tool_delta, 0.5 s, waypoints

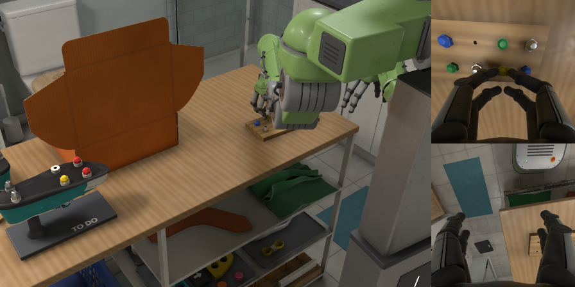R 520 870 1440, 0 100 0, -88 0 -47, 126, tips 18 -74 147, 18 74 147, -18 74 147, -18 -74 147. L 187 938 1473, -1 100 2, -84 0 -54, 14, tips 18 15 146, 18 -16 146, -18 -10 144, -18 9 144. Base. Camera 982, 1 59 81, 100 -1 0

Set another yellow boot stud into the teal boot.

R500501500 L558677473498500434486t500496499i500506498m500500500r500500500 B500500500
